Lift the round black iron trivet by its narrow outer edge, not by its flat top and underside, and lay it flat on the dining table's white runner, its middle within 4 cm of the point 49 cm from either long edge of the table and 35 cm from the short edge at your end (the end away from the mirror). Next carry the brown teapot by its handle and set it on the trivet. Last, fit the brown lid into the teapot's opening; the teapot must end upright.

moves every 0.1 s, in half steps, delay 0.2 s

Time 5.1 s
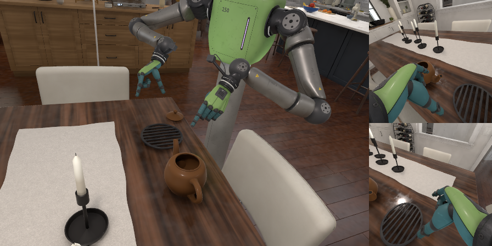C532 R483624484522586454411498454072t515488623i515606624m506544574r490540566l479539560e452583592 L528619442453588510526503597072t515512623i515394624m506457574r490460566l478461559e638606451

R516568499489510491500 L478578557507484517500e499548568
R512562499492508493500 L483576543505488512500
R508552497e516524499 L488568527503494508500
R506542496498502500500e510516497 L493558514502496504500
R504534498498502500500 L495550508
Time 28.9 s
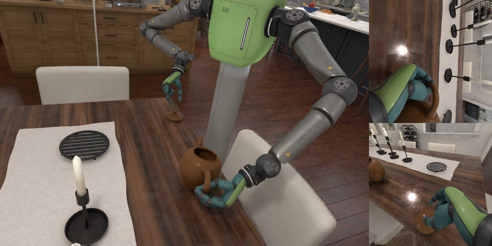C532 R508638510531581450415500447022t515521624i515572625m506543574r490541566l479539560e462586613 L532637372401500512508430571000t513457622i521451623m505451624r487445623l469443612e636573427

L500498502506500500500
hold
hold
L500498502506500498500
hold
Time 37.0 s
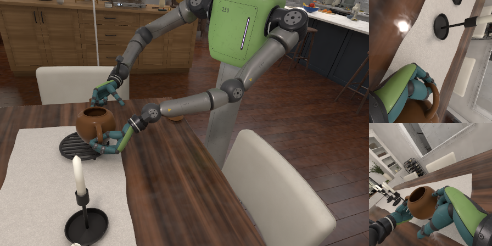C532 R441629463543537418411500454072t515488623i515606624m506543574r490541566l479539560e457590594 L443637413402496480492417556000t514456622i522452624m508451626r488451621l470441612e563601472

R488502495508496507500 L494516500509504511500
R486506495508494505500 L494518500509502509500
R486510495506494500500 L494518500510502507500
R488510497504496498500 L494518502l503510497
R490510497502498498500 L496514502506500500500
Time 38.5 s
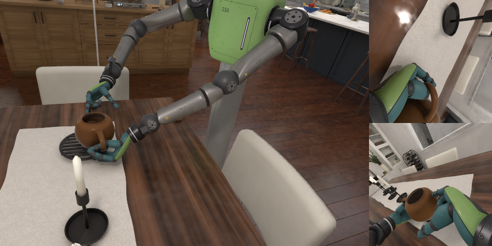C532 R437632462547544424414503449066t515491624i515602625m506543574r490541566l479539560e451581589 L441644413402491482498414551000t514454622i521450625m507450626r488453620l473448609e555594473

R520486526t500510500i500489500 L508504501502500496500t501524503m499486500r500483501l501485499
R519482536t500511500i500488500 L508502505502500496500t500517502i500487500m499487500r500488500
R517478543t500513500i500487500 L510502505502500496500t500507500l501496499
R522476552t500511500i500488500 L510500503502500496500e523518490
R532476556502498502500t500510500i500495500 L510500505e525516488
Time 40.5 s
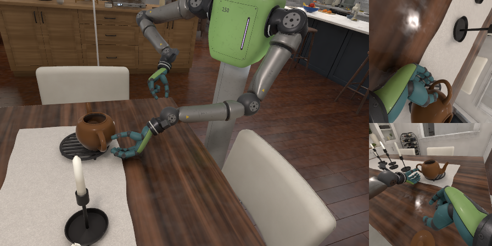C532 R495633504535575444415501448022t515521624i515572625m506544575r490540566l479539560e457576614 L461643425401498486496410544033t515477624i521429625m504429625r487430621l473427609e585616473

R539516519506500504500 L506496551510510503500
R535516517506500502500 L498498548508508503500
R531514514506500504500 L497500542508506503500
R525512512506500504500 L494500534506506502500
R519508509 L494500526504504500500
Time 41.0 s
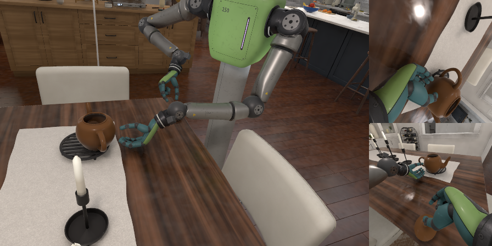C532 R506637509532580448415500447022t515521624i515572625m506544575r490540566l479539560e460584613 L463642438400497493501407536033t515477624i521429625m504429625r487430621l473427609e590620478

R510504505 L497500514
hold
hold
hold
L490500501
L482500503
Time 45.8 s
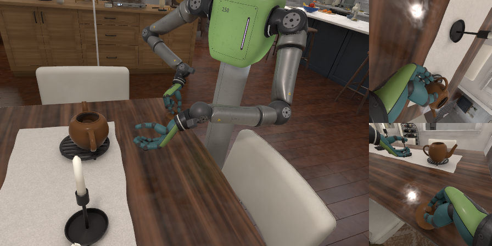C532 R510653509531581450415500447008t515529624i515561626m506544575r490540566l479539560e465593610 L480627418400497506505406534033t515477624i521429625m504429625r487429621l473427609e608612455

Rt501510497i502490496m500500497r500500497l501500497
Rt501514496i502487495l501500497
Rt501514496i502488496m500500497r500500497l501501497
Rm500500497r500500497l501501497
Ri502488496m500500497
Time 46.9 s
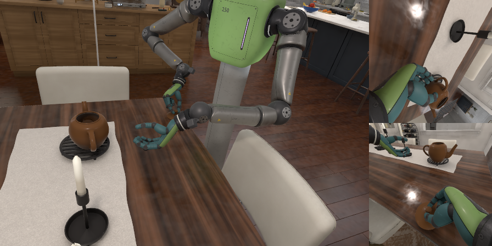C532 R510653509531581450415500447006t515530624i516560625m506544567r490540558l479540553e465592610 L480627418400497506505406534033t515477624i521429625m504429625r487429621l473427609e608612455

R485434489502504500500m500500497l500501499
R468426476500506500500m500501498r499501499l500501499e475474484
R453424462500508500500e470470476
R441424452500510500500e470472470
R434426447500512500500r500502499e470474468
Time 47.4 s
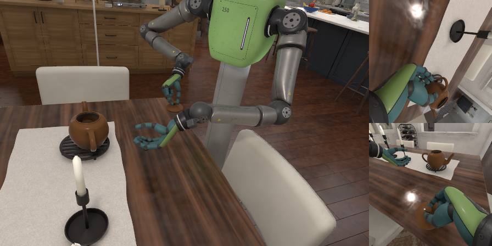C532 R505636505529581449413500451006t515531624i516560625m506545563r490542556l478541551e459586608 L480627418400497506505406534033t515477624i521429625m504429625r487429621l473427609e608612455

R428432445500512500500e472476466
R424440442500512500500e477478464
R420450438498514500500e479482460
R419458434498514500500
R417468434500514500500
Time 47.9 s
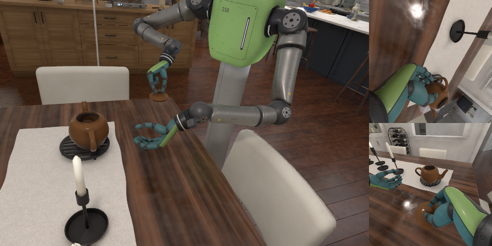C532 R485618490524581446408500461007t515531624i516560625m506545563r490543556l478542551e452580598 L480627418400497506505406534033t515477624i521429625m504429625r487429621l473427609e608612455

R411476431500514502500
R416486436500512502500e491496453
R422490438500512500500e491496453
R430494445500510500500e495500456
R439498451500510502500e499504462
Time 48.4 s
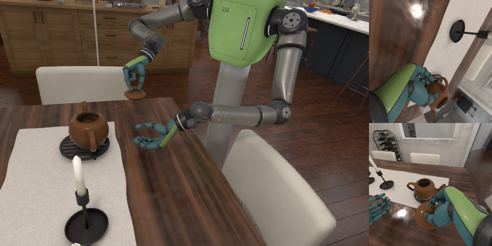C532 R462612472516581444404500472007t515531624i516560625m506545563r490543556l478542551e449579585 L480627418400497506505406534033t515477624i521429625m504429625r487429621l473427609e608612455

R449500460498508502500
R458500467498506500500
R466500473500506500500
R475500480
R485502491
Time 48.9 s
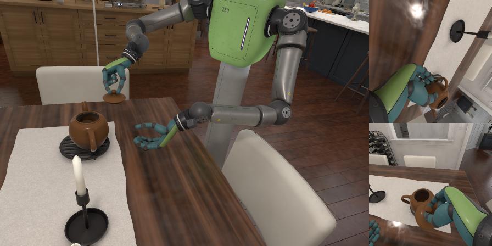C532 R447611460513581442402500479007t515531624i516560625m506545563r490543556l478542551e449580576 L480627418400497506505406534033t515477624i521429625m504429625r487429621l473427609e608612455

R496500498500502500500
hold
hold
R491502489
R480504474
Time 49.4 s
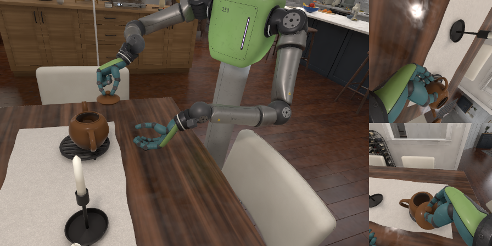C532 R445611458511581442402500481007t515531624i516560625m506545563r490543556l478542551e449580575 L480627418400497506505406534033t515477624i521429625m504429625r487429621l473427609e608612455

R471506460
R463506453e501496460
R462508449e503494456
R463508451e505498456
R469512458e507502460
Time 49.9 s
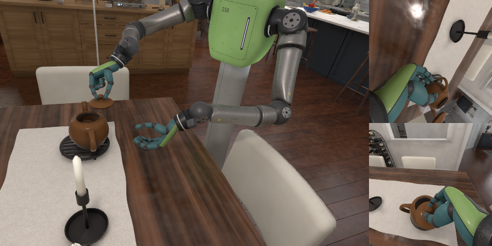C532 R437613449512581442402500481007t515531624i516560625m506545563r490543556l478542551e450580565 L480627418400497506505406534033t515477624i521429625m504429625r487429621l473427609e608612455

R472516466
R483522481
R494522494
R498520500
R500516500
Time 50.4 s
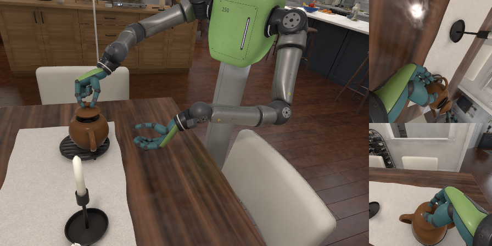C532 R431617440512581443402500481007t515531624i516560625m506545563r490543556l478542551e452581558 L480627418400497506505406534033t515477624i521429625m504429625r487429621l473427609e608612455

R500512498
R500510500
R500510500
R500510500
hold
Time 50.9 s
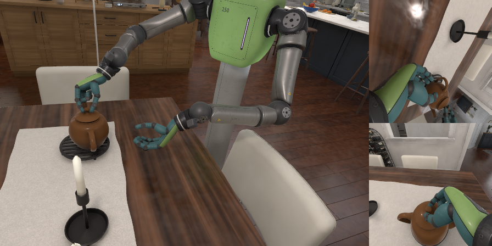C532 R431621440511581442402500481007t515531624i516560625m506545563r490543556l478542551e453583558 L480627418400497506505406534033t515477624i521429625m504429625r487429621l473427609e608612455

hold
Rt501510497i501491497
R500498500t500503499i500497499
R500494500t500499500i500501500
R500490500t500499500i500501500
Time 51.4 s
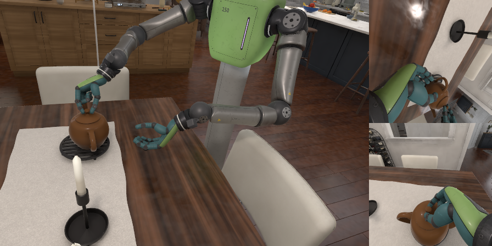C532 R431622440511581442402500481007t515530624i516560625m506545563r490543556l478542551e453583558 L480627418400497506505406534033t515477624i521429625m504429625r487429621l473427609e608612455

R500484502t500499500i500502500
R500476506t500498500i500502500
R503464512t500494500i500507500m500500502r500499501l500499501
R509454521t500489500i499512500m500501504r500499502e484478521
R521452536t500485500i499516500m500499506r500498506l500499504e481478535
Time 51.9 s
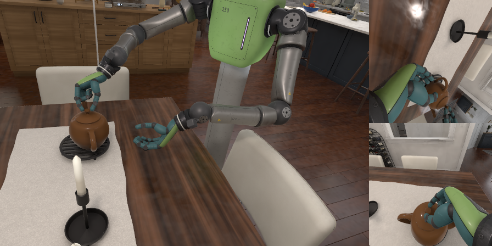C532 R431618441511581442402500481011t515528624i516563625m506545563r490543556l478542551e452581559 L480627418400497506505406534033t515477624i521429625m504429625r487429621l473427609e608612455

R536458551t500483500i500518500m500500506r500499504l501499504e485484547
R542462557t500482500i500518500m500499505r500499506l501499506
R542466553t500482500i500518500m500499505r500499505
R539472547t500483500i500514500r500499503l500499504
R533476543t500488499i500513498r500500502l500500502
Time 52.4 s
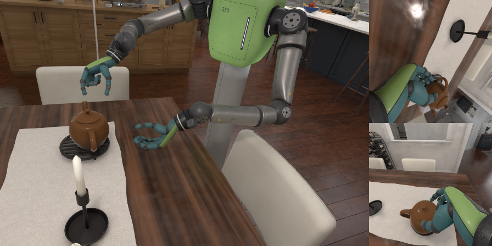C532 R439606453511581442402500481049t515503624i515590626m506544571r490541563l479539557e448577571 L480627418400497506505406534033t515477624i521429625m504429625r487429621l473427609e608612455

R528480534r500500501
R522484526
R511492515
hold
R500500500
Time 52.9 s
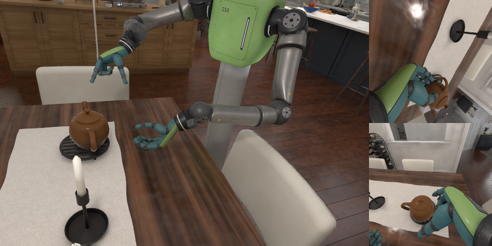C532 R447600462511581442402500481071t515488623i515606624m506543574r490540566l478539560e447576577 L480627418400497506505406534033t515477624i521429625m504429625r487429621l473427609e608612455

hold
hold
hold
hold
hold
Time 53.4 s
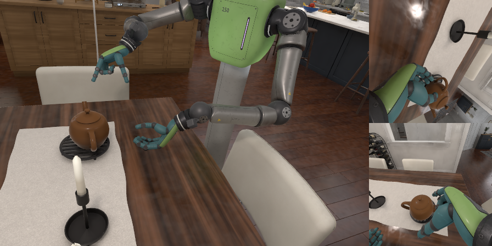C532 R447600462511581442402500481071t515488623i515606624m506544574r490540566l478539560e447576577 L480627418400497506505406534033t515477624i521429625m504429625r487429621l473427609e608612455

hold
hold
hold
hold
hold
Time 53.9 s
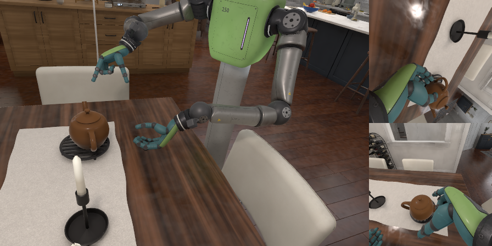C532 R447600462511581442402500481071t515488623i515606624m506544574r490540566l478539560e447576577 L480627418400497506505406534033t515477624i521429625m504429625r487429621l473427609e608612455

done
